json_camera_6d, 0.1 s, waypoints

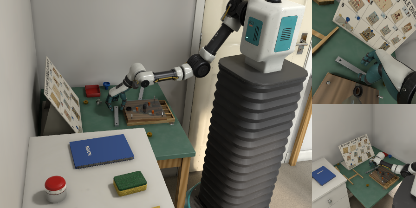R -201 20 1830, -6 87 49, -99 1 -13, 33, tips 15 23 124, 24 70 126, 7 71 125, -10 41 66, -22 39 60. Base. Camera 978, 6 -87 -49
{"arm": {"position": [-0.201, 0.020, 1.830], "rotation": [0.117, 0.494, -0.862, -0.991, 0.008, -0.130], "gripper": 0.033, "thumb": [0.015, 0.023, 0.124], "index": [0.024, 0.070, 0.126], "middle": [0.007, 0.071, 0.125], "ring": [-0.010, 0.041, 0.066], "little": [-0.022, 0.039, 0.060]}, "base": [0.000, 0.000, 0.000]}

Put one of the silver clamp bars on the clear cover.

{"arm": {"position": [-0.203, 0.044, 1.843], "rotation": [0.118, 0.494, -0.861, -0.991, 0.009, -0.131], "gripper": 0.033, "thumb": [0.015, 0.023, 0.124], "index": [0.024, 0.071, 0.126], "middle": [0.006, 0.071, 0.125], "ring": [-0.010, 0.041, 0.066], "little": [-0.022, 0.040, 0.058]}, "base": [0.000, 0.000, -0.001]}
